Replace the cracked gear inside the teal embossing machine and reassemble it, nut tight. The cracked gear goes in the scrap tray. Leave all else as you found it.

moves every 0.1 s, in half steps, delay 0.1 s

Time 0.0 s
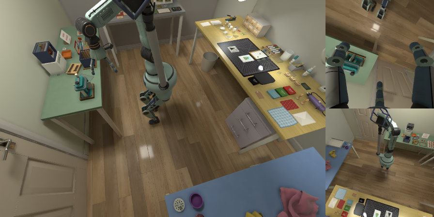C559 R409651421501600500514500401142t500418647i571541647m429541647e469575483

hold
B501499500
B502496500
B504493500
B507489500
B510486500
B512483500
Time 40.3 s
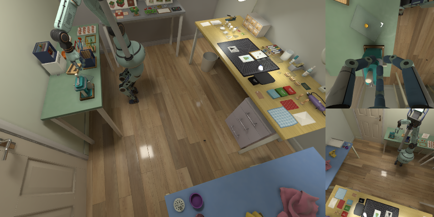C559 R339686462500600500597500474020t500481647i515509647m485509646e368587536

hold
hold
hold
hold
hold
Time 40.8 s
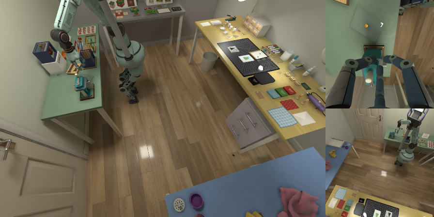C559 R339686462500600500597500474020t500481647i515509647m485509646e368587536

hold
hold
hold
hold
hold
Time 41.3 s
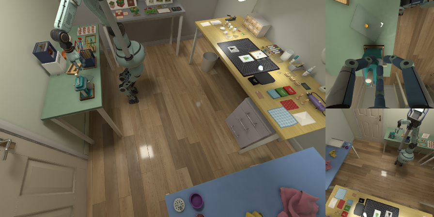C559 R339686462500600500597500474020t500481647i515509647m485509646e368587536

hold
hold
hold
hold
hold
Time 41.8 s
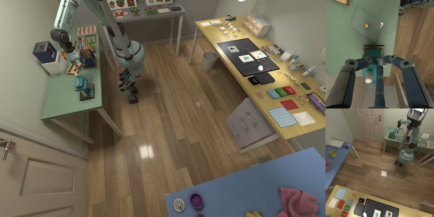C559 R339686462500600500597500474020t500481647i515509647m485509646e368587536

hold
R500488500t500497500i503502500m497502500
R499476502t500490500i510505500m490505500
R494460514500504500500t500490500m491505500
R483448530500510500500
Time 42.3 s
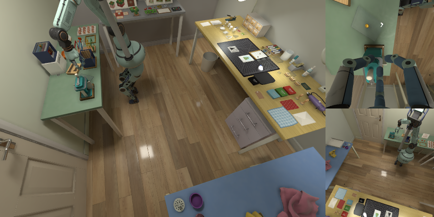C559 R339681463500600500596500473036t500473647i522513647m478513646e369585539

R465448555500522500500
R452456582500534500500i501501500
R444466597500546500500
R441476601502554499500
R439482602502558499500
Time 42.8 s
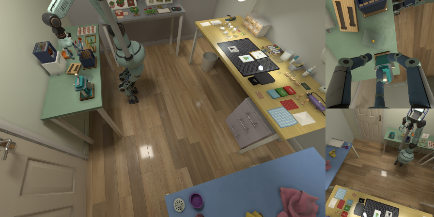C559 R326670484500600499581499441042t500471647i525514647m475514646e372580554

R437486602502560499500
R438492604502560499500
R438494604502560501500
R438496604502560501500
R439496602500558500500
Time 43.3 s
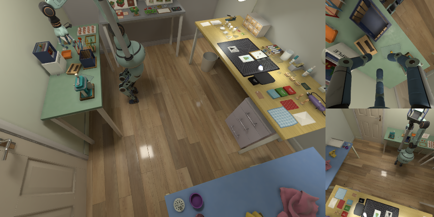C559 R309667513500600499537499407042t500471647i525515647m475514646e375578564

R440498599500560500500
R445500592502560501500
R454502575504550501500
R464502558502542499500
R475502538502530499500
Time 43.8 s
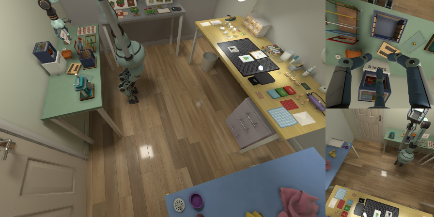C559 R296667536501600499488499401042t500471647i525515647m475514646e374578566

R486500523502518501500
R494500510501508502500
R499500502
hold
hold
B500501501
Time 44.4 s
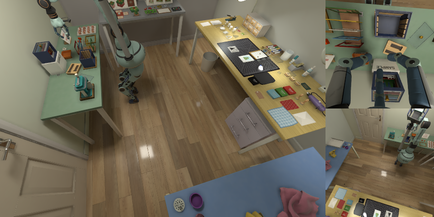C559 R294667539500600500479500402042t500471647i525515647m475514646e373578566

B498503504
B496506507
B495509511
B493512515
B491515519
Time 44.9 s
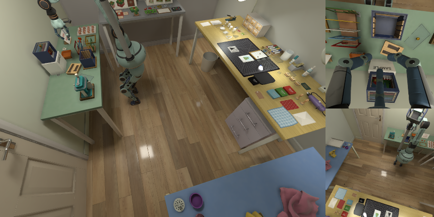C559 R298667532500600500482500402042t500471647i525515647m475514646e376578562

B489518523
B487521526
B486524529
B485526532
B483528535
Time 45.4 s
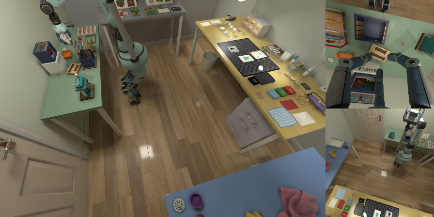C559 R312667512500600500493500400042t500471647i525515647m475514646e386578550

B482530537
B481532540
B479533542
B478535543
B478536545
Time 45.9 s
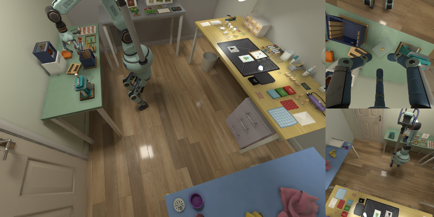C559 R335667486500600500508500400042t500471647i525515647m475514646e403578535

B477537546
B477537547
B477537547
B477537547
B477537546
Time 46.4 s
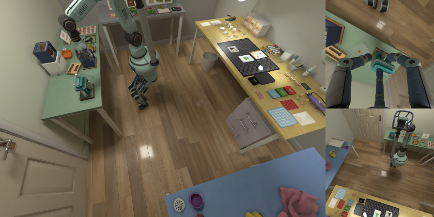C559 R368667459500600500526500403042t500471647i525515647m475514646e426578520

B477538547
B477538547
B477536545
B478535544
B480533541
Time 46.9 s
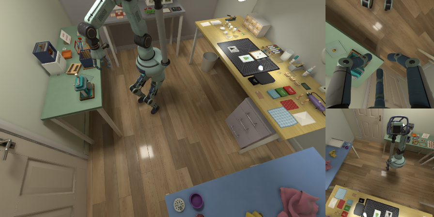C559 R404667440500600500543500410042t500471647i525515647m475514646e450578510

B481531539
B482529537
B483528535
B484526532
B486524529
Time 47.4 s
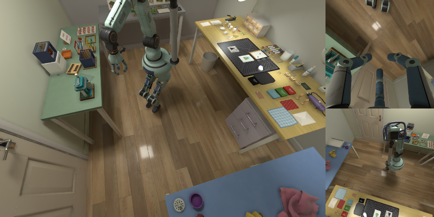C559 R434667429500600500555500416042t500471647i525515647m475514646e471578505

B488521526
B489518523
B491515519
B493512515
B495509511
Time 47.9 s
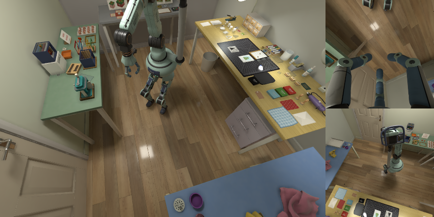C559 R453667425500600500561500421042t500471647i525515647m475514646e483578503

B497506507
B498503504
B500502502
B502503503
B504505506
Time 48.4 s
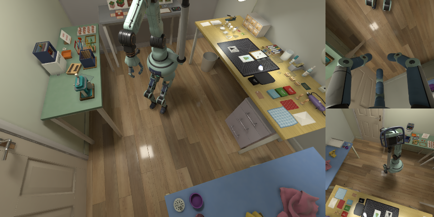C559 R456667424500600500563500422042t500471647i525515647m475514646e485578503

B506508510
B508511513
B510513516
B512515519
B514518521
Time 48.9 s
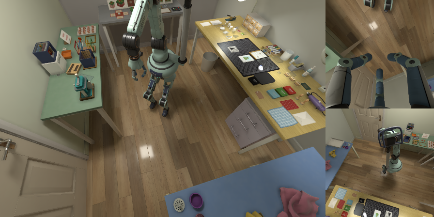C559 R464667415500600500567500426042t500471647i525515647m475514646e489578495

B515521524
B516522527
B518524530
B520526532
B522529535
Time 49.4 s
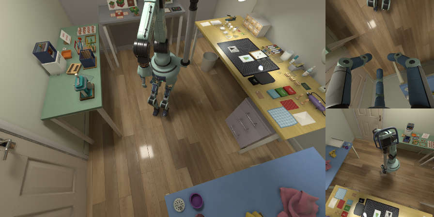C559 R482667398500600500574500433042t500471647i525515647m475514646e498578480

B523531537
B523532538
B524534540
B525535542
B527537544
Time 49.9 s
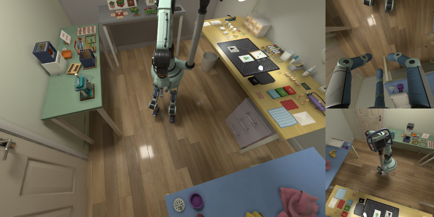C559 R509667378500600500584500445042t500471647i525515647m475514646e513578461

B527538544
B528539546
B528539546
B528539547
B528540548
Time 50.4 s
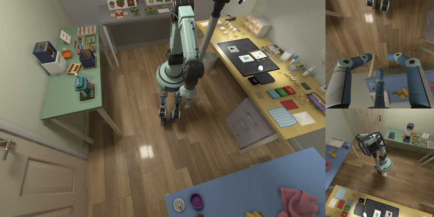C559 R545667359500600500592500461042t500471647i525515647m475514646e534578442

B529541549
B530542549
B530541549
B529540548
B529540548
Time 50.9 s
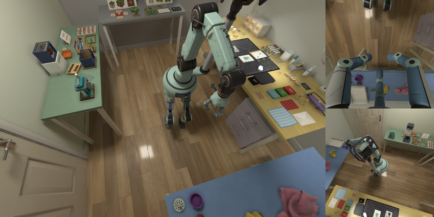C559 R586667347500600500598500478042t500471647i525515647m475514646e560578427

B528540547
B528539546
B528538546
B527537544
B525536542
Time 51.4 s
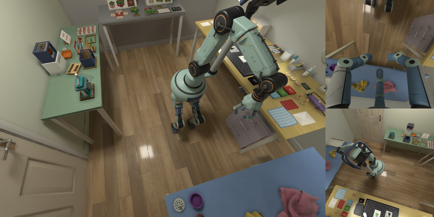C559 R626667343500600500600500496042t500471647i525515647m475514646e586578416

B525535541
B524533540
B523531537
B521529535
B520527533
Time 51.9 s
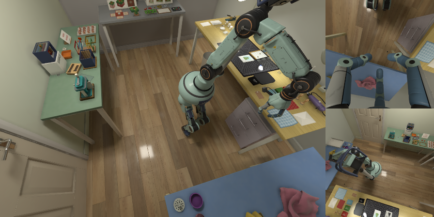C559 R660667345500600500599500511042t500471647i525515647m475514646e609578412

B519525531
B517523528
B516522526
B514519523
B513516520
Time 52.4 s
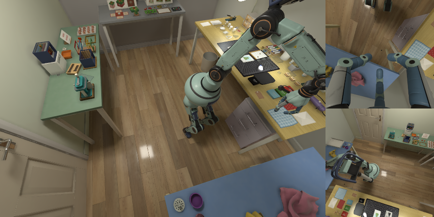C559 R684667350500600500598500521042t500471647i525515647m475514646e626578410

B511514517
B509512514
B507509511
B505507508
B503504505
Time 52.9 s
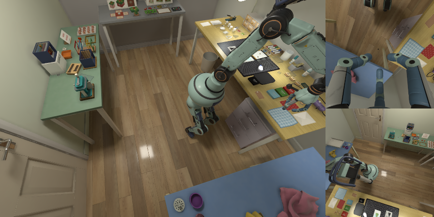C559 R695667352500600500597500526042t500471647i525515647m475514646e634578410

hold
hold
hold
R500502500
R500510500e500510500
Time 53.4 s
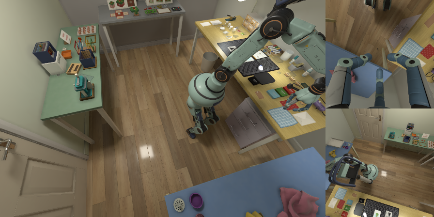C559 R695667353500600500596500526042t500471647i525515647m475514646e635578410

R500522500e500522500
R499532502e500534500
R501538502e500538500
R500546500e501540498
R499548498e503540497
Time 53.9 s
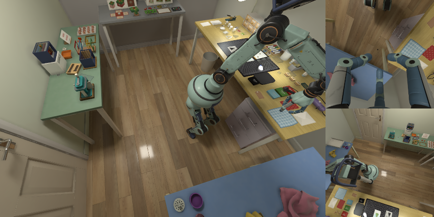C559 R695677353500600500596500526042t500471647i525515647m475514646e635587410

R499546498e501540498
R502542499e501540498
R502540499e501540498
R500540500e501540498
R500540500e499540498
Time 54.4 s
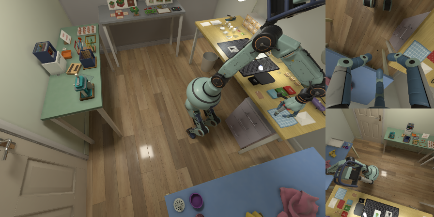C559 R696689353500600500596500526042t500471647i525515647m475514646e635598409

R500540500e501540498
R500538500e501540498
R499542498e501542498
R499544498e501542496
R500538500e499540498
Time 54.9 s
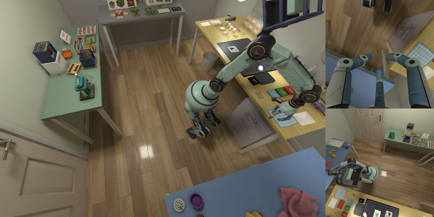C559 R696700352500600500596500526042t500471647i525515647m475514646e635609409

R500538500e499540498
R500538500e499542498
R502540499e499544496
R500538500e498542499
R500536500e498540499
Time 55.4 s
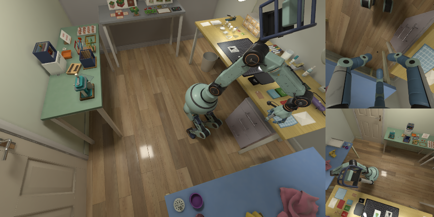C559 R696711352500600500596500527042t500471647i525515647m475514646e635620408

R500538500e498540499
R500536500e498538499
R499530502e496536501
R499522502e494530502
R498512501e498518501
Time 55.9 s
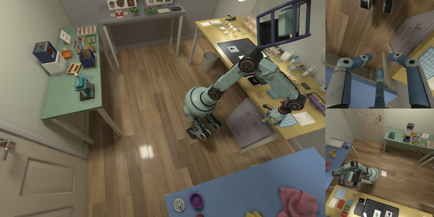C559 R696720353500600500596500526042t500471647i525515647m475514646e634630408

hold
hold
hold
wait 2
R503512497t500498500i502501500m498501500
R507526494
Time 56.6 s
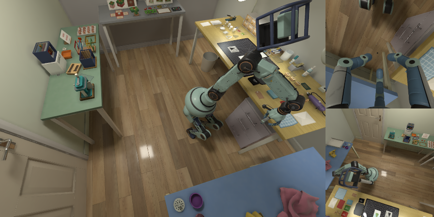C559 R696720352500600500596500527042t500471647i525515647m475514646e634631408

R511546487
R516566481
R518586476
R520598476
R521604478500498500500
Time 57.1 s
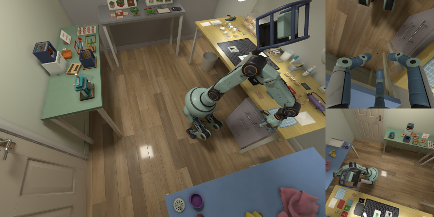C559 R699738348500600501596500526046t500469647i527516647m473515646e644635399

R519604480
R518604483
R517604485
R517606485
R517606485500498500500
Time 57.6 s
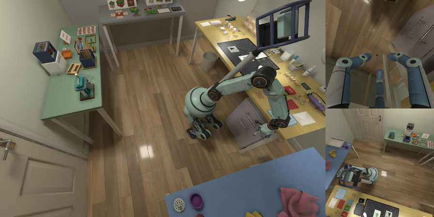C559 R704767343499600501596500527046t500469647i527516647m473515646e658646385

R515604487
R514606490498498499500
R514606492498498499500
R512608492
R512606492500498500500
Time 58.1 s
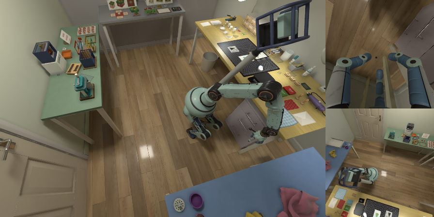C559 R708796340499600501596501529046t500469647i527516647m473515646e672664372

R511606495
R512606497
R510606497499498498500
R510606497
R508608500
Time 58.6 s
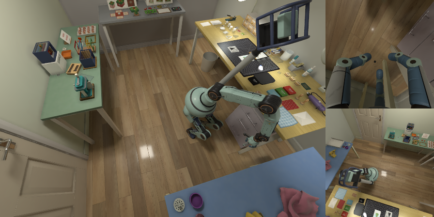C559 R711826339499600501595501530046t500469647i527516647m473515646e682687363

R507608502500498500500
R505606503
R505608503
R505608505
R502606508498498499500
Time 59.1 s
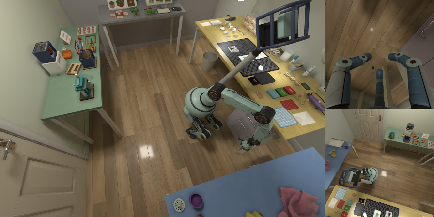C559 R712856340498600502595501531046t500469647i527516647m473515646e688715359

R501606510
R499606513500498500500
R497604513
R495604514
R496600516499498498500
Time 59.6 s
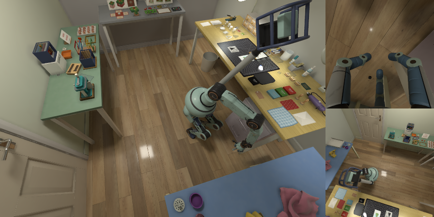C559 R712885343498600502594501533046t500469647i527516647m473515646e688744362

R495590518
R493582519498498501500
R492572517
R492562517
R490554517
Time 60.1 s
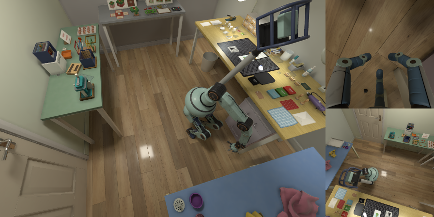C559 R710908348497600502594502534046t500469647i527516647m473515646e683768370

R492548515499498498500
R492542515
R491536513
R493530512500500500500
R494528510
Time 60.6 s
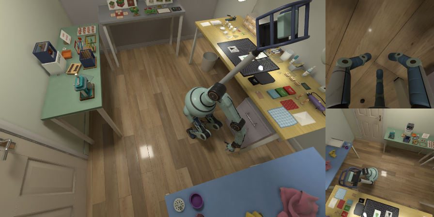C559 R708920352498600502594501535046t500469647i527516647m473515646e677781376

R496520507
R495514505
R497508505
R499504502
hold
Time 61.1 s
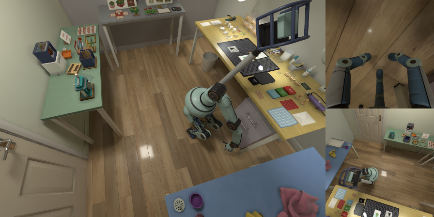C559 R707924354498600502594501535046t500469647i527516647m473515646e675786380

hold
hold
R494508502
R487514504
R475518507
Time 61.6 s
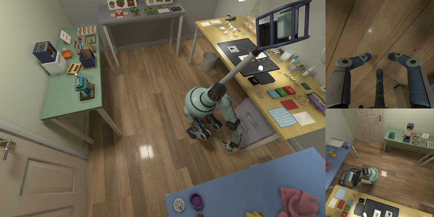C559 R705926354498600502594501535046t500469647i527516647m473515646e673788380

R471520508
R475520509
R485516506501500502500
R492508502
hold
